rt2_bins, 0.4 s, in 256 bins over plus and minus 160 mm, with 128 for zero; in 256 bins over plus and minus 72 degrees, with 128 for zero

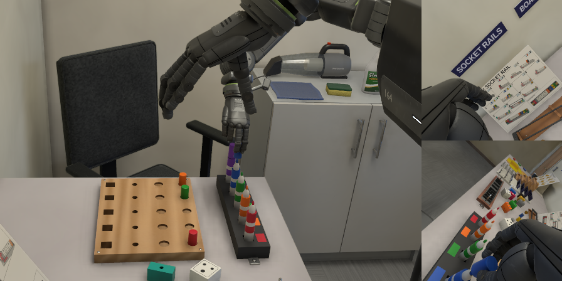R 366 -268 164, 0 0 -100, 9 100 0, 13, tips 13 26 104, 20 52 105, 5 52 105, -8 34 52, -18 33 47. L 529 265 486, 0 0 -100, -100 0 0, 81, tips 13 10 103, 18 -89 104, 3 -90 105, -11 -90 102, -24 -88 86. Base. Camera 621 836 720, -15 -89 -43, -99 13 7

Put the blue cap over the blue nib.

0 128 128 121 126 128 128 255 130 142 121 127 121 125 128 121 125 128 129 127 129 129 127 128 128 128 128 128 128 0 128 128 128 128 128 128 128 128 128 128 128 128 128 128 128 128 128 128
